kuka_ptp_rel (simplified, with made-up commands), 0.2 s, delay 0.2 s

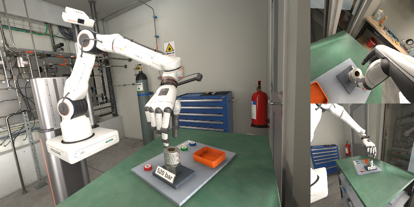R joints -20 25 94 -64 87 91, 633 63 159, 1 0 -100, 16 -99 0, 40, tips 21 24 177, 21 109 178, 9 62 106, -14 57 94, -30 56 85. Torso joints 540. Base. Camera 915 -379 364, -60 79 -14, 80 59 -10

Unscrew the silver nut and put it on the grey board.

PTP_REL {A1 0.07, A2 1.19, A3 0.74, A4 0.24, A5 -1.93, A6 1.98}
GRIP(30.5)
SET_thumb({thumb_x 0.4, thumb_y 2.1, thumb_z 0.0})
SET_index({index_x 0.3, index_y -2.8, index_z 0.0})
